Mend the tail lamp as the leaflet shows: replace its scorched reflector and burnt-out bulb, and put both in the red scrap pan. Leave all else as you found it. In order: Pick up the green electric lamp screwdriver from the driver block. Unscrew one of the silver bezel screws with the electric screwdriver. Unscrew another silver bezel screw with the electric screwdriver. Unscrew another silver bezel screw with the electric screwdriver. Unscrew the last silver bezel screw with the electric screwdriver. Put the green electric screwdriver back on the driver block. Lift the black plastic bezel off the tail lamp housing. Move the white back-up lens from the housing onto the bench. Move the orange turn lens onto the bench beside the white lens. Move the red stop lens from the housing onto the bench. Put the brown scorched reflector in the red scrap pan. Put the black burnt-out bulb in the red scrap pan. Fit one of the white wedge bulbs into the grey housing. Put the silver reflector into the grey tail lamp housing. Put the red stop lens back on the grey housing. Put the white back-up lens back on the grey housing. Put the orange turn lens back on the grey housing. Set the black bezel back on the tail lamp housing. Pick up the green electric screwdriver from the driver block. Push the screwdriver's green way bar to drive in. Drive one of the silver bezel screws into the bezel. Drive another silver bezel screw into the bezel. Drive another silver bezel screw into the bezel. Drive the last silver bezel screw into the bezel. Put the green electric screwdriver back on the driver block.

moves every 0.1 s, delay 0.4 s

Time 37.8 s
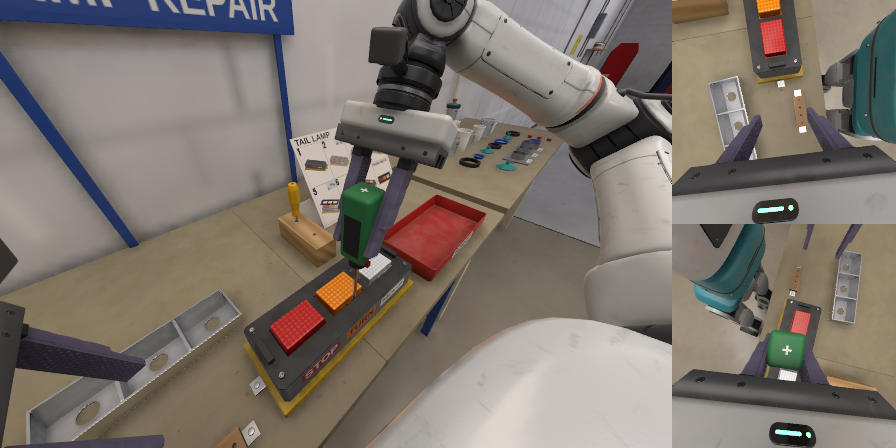C538 R506555308474592470424499565042e593525322 L447577269521596520568500427084e377528207

R535505533501496500500
R529507526501497500500e507502494
R521509519501498499500e505497495
R511506510
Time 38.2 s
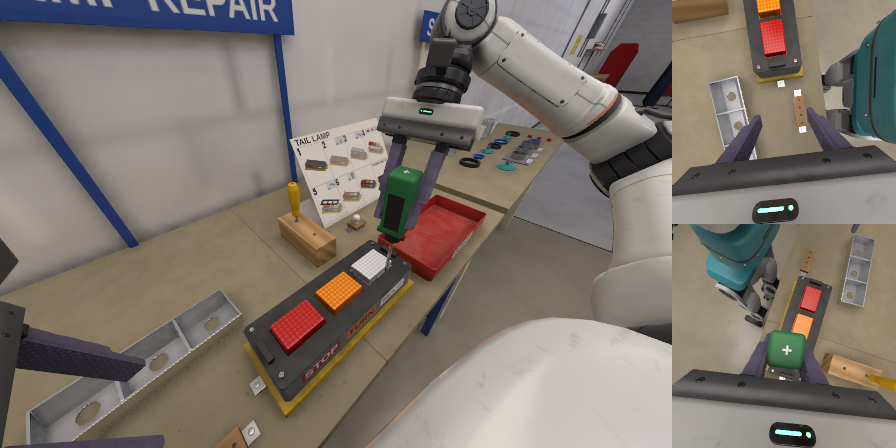C538 R525557326477592468419500559042e600530318 L447577269521596520568500427084e377528207

R503501504500499500500
R500499500500499500500
hold
hold
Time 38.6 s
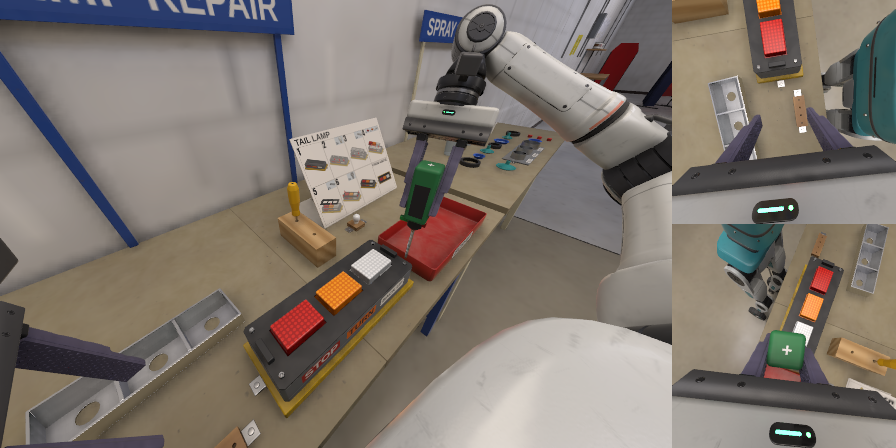C538 R538560337478592467416500555042e603532316 L447577269521596520568500427084e377528207

hold
hold
hold
R499506501
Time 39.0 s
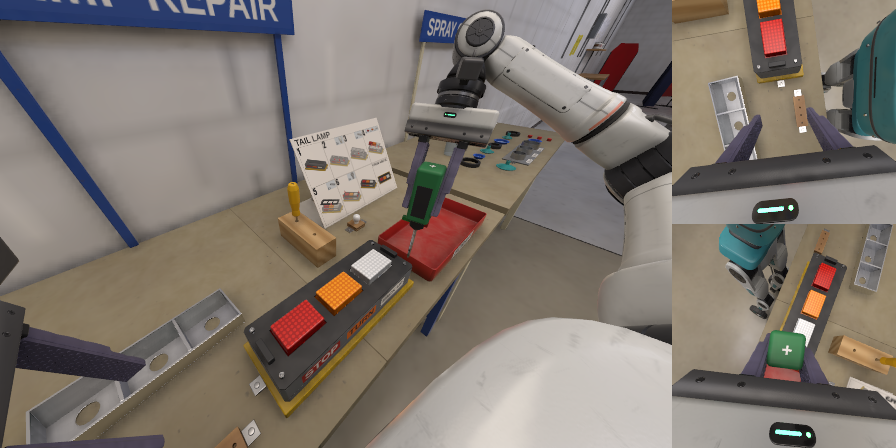C538 R539560338479592467416500554042e604532316 L447577269521596520568500427084e377528207

R498512501
R499512501
R500509500
R500509500
R500510500
R500510501
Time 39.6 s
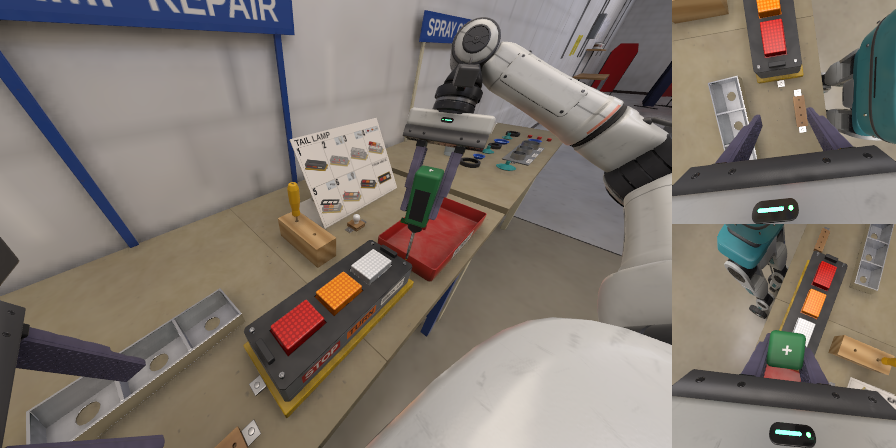C538 R538563338479592467416500554042e604532315 L447577269521596520568500427084e377528207

hold
hold
hold
hold
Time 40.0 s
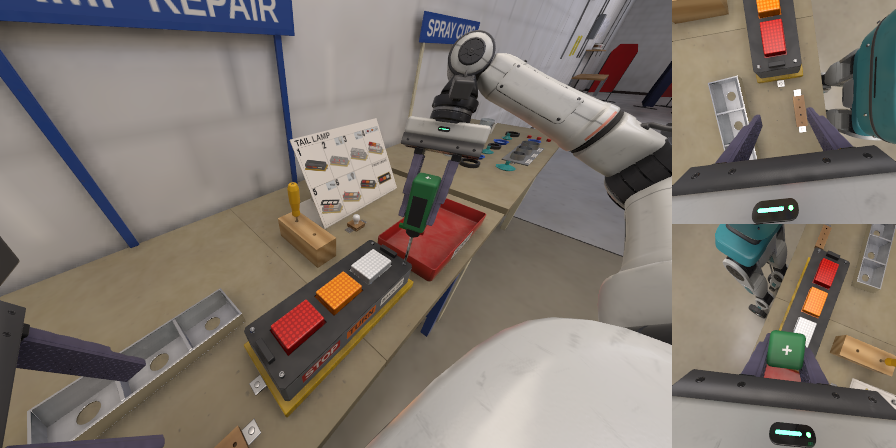C538 R538566339479592467416500554042e605533315 L447577269521596520568500427084e377528207

hold
hold
R500511501
hold
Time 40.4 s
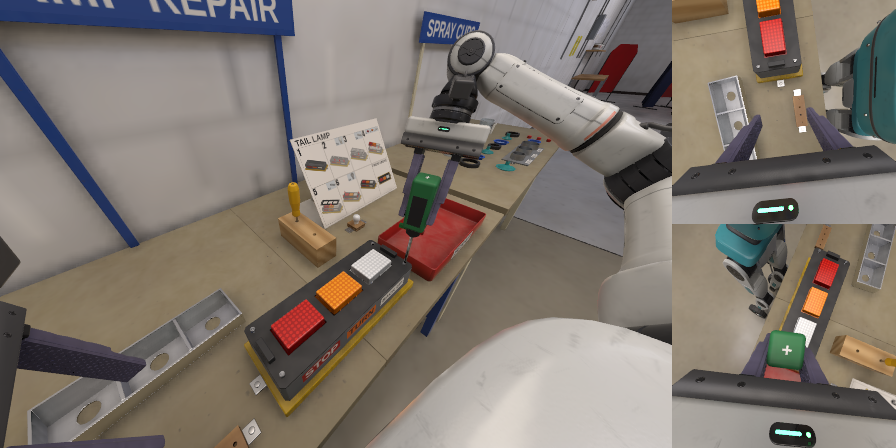C538 R538566339479592467416500554042e605533316 L447577269521596520568500427084e377529208

hold
hold
hold
hold
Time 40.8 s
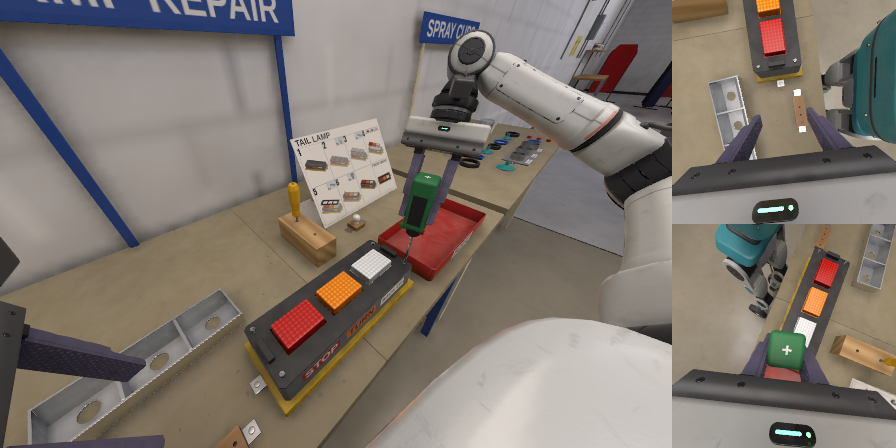C538 R538565339479592467416500554042e604533316 L447577269521596520568500427084e377529208

hold
hold
hold
hold
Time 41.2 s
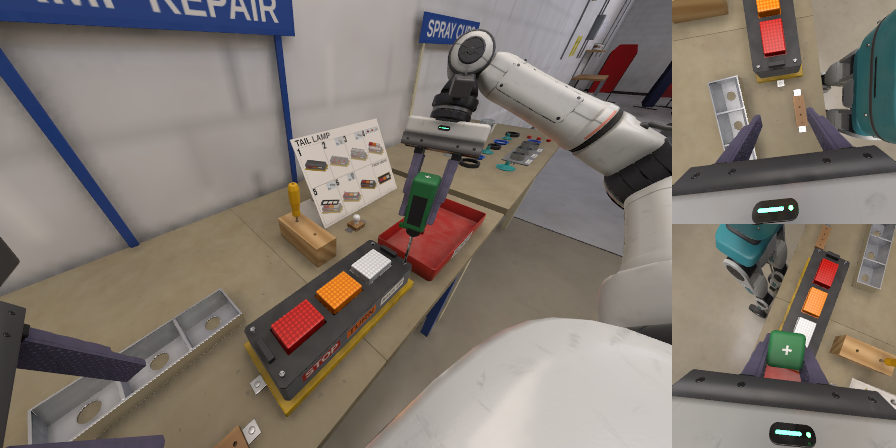C538 R538565339479592467416500554042e604533316 L447577269521596520568500427084e377529208

hold
hold
hold
hold
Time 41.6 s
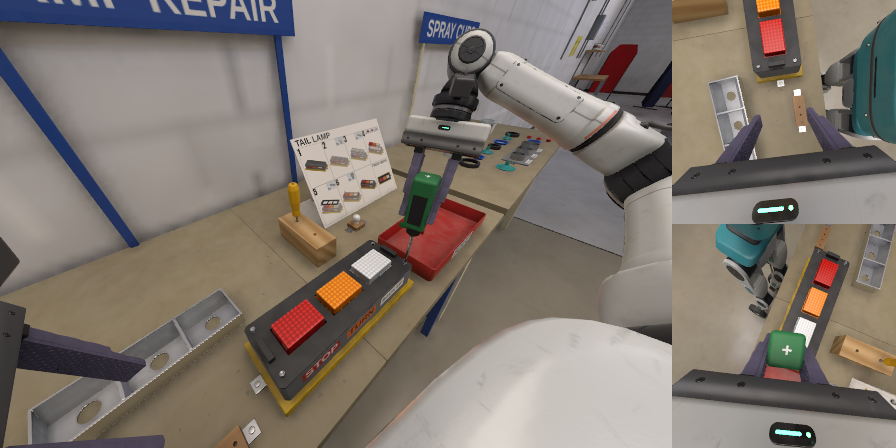C538 R538565339479592467416500554042e604533316 L447577269521596520568500427084e377529208

hold
hold
hold
R500506501
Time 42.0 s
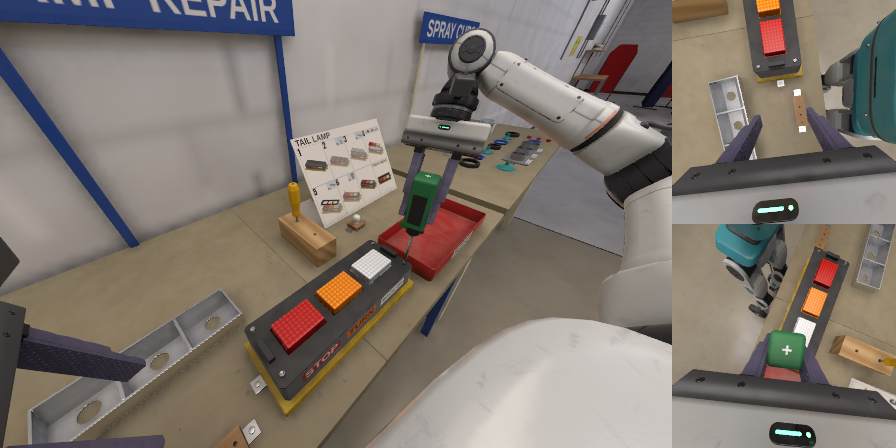C538 R538565339479592467416500554042e604533316 L447577269521596520568500427084e377529208

R500498501
R500488500
R498480501500501501500
R488482511500505500500e489486507
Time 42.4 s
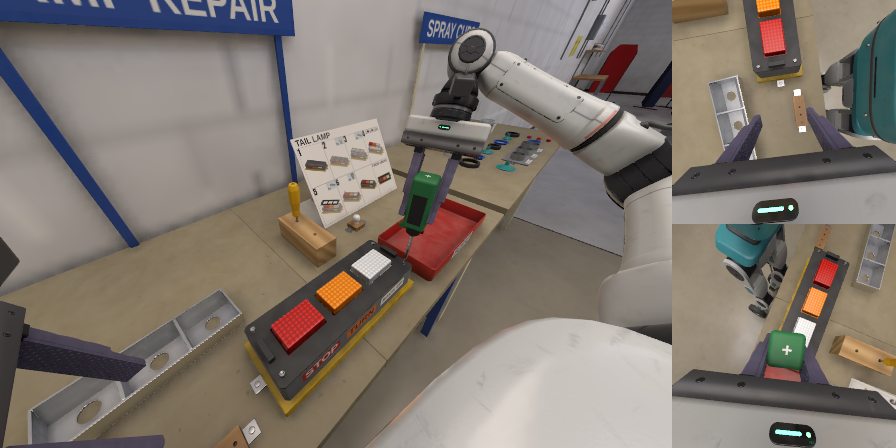C538 R538565339479592467416500554042e604533316 L447577269521596520568500427084e377529208

R478489524500510500500
R472497531500512500500
R470504532500513500500
R474506527501511500500
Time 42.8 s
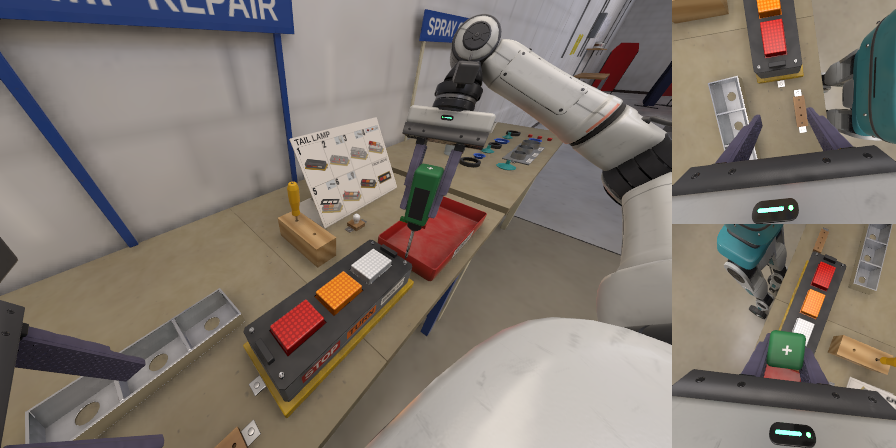C538 R538560339478592467416500555042e603532316 L447577269521596520568500427084e377528207

R481505521501508500500
R490502511501505500500
hold
R500499500
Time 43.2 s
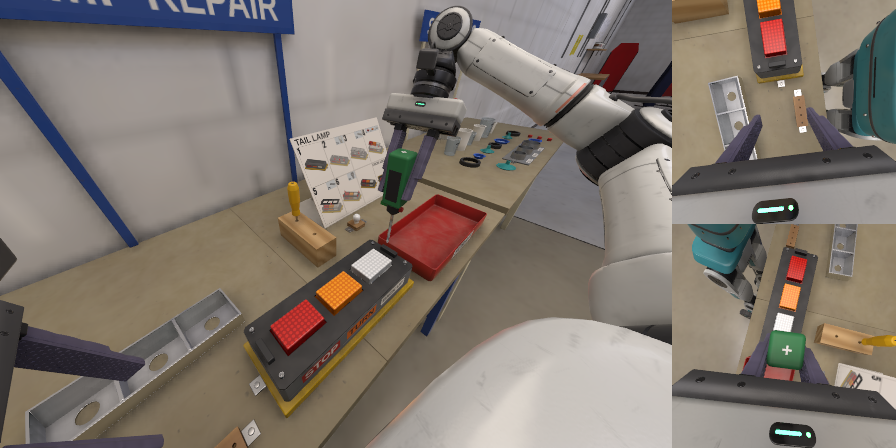C538 R527558350473592470426501568042e594526322 L447577269521596520568500427084e377528207

hold
hold
hold
hold
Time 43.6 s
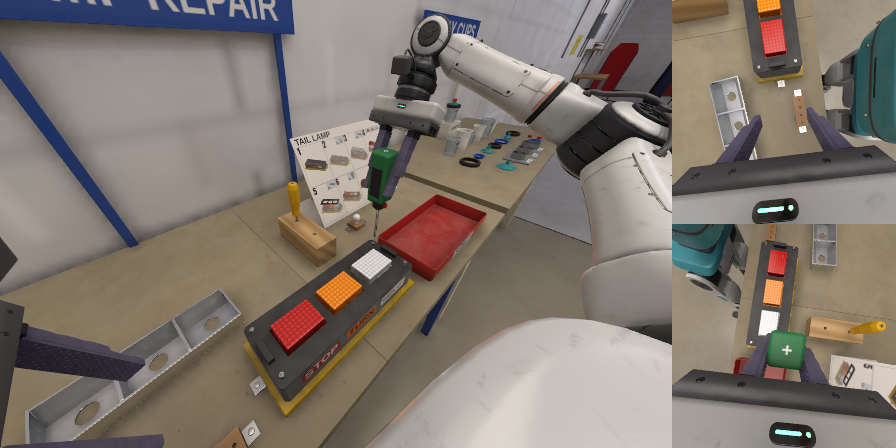C538 R521560356471592473432500573042e590525324 L447577269521596520568500427084e377528207

hold
R500506500
R500512500
R500512500
R500510500
R500510500
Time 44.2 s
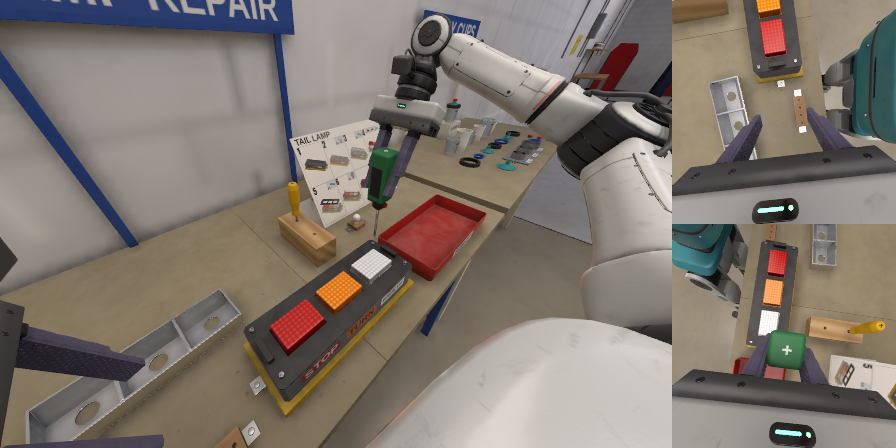C538 R521560356471592473432500573042e590525324 L447577269521596520568500427084e377528207

R501510500
R501510501
hold
hold
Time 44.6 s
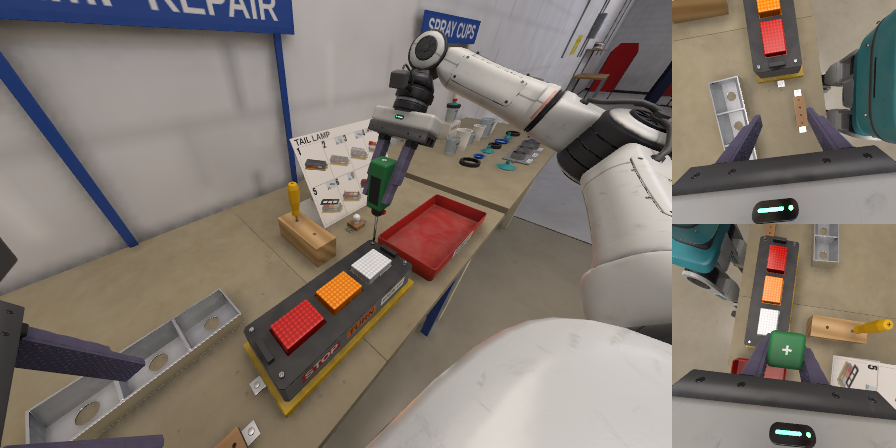C538 R521565356471592473432500573042e591527324 L447577269521596520568500427084e377528207

hold
hold
hold
hold
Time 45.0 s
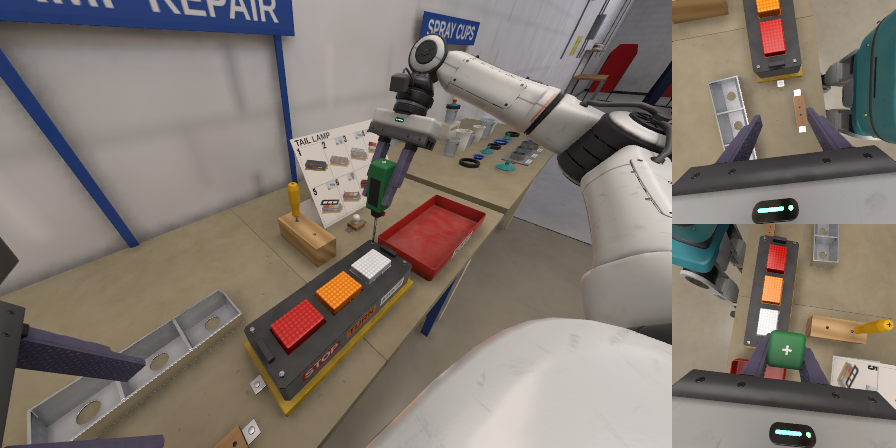C538 R521565357471592474432499573042e592528325 L447577269521596520568500427084e377529208

R501510501
hold
hold
hold
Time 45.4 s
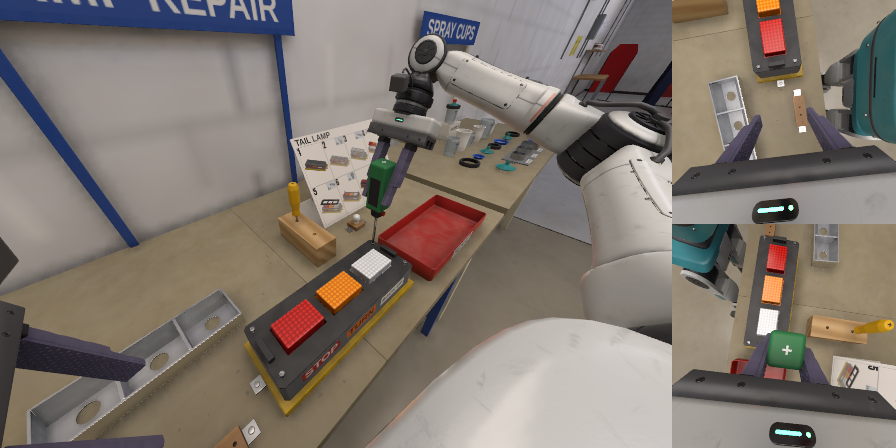C538 R521566357471592473432499573042e591528325 L447577269521596520568500427084e377528208

hold
hold
hold
hold
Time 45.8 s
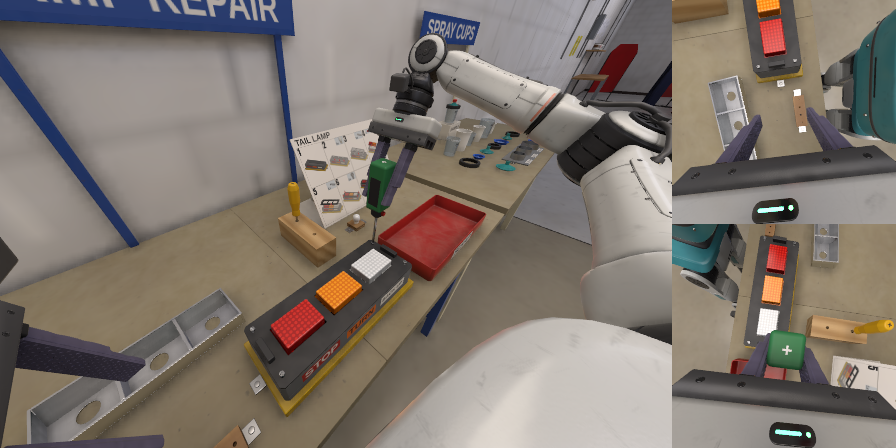C538 R521565357471592474432499573042e592528325 L447577269521596520568500427084e377528208

hold
hold
hold
hold
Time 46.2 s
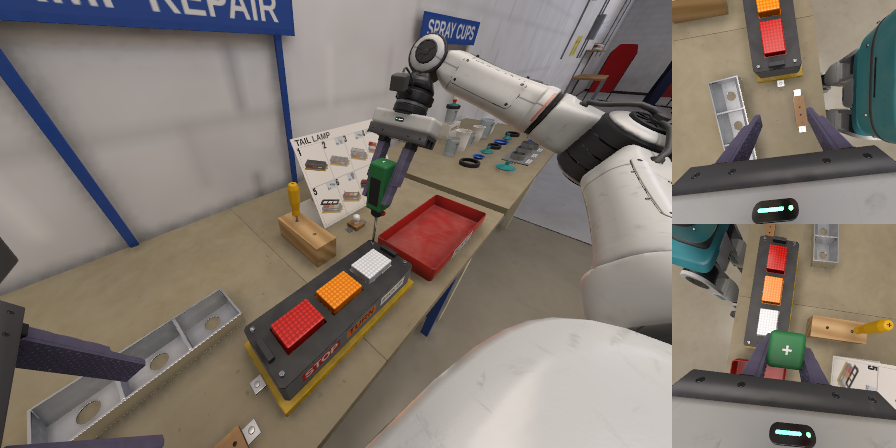C538 R521565357471592474432499573042e592528325 L447577269521596520568500427084e377528208

hold
hold
hold
hold
